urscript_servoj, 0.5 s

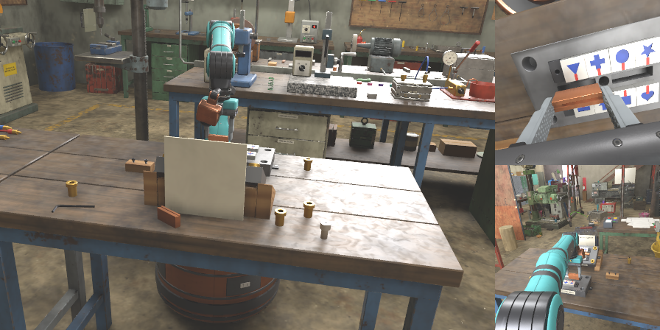R joints -24 -19 118 0 81 12, 427 160 93, 1 0 -100, -20 98 0, 66. Base. Camera 1677 691 524, -88 -30 -36, -34 94 5
servoj([-0.4112, -0.3334, 2.0585, -0.0002, 1.4088, 0.2116])
rq_move(103)
set_base([0.000, 0.000, 0.0000])

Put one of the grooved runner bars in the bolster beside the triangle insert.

servoj([-0.4099, -0.3310, 2.0925, -0.0002, 1.3725, 0.2106])
rq_move(126)
set_base([0.000, 0.000, -0.0001])
